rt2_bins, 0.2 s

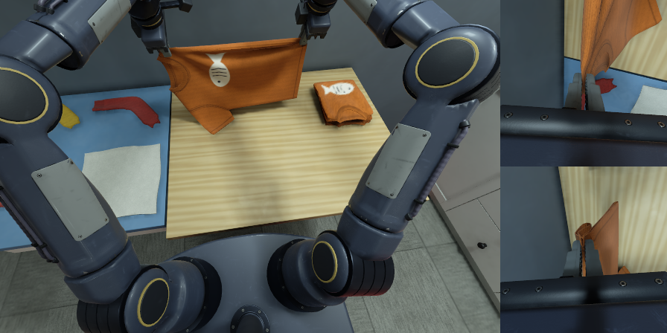R 655 -258 284, 42 0 -91, -91 0 -42, 5. L 656 135 283, 42 0 -91, -91 0 -42, 5. Base. Camera 40 -10 654, 49 -7 -87, -15 -99 0

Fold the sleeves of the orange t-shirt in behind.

0 136 128 144 128 117 128 240 136 128 144 128 115 128 240 128 128 128
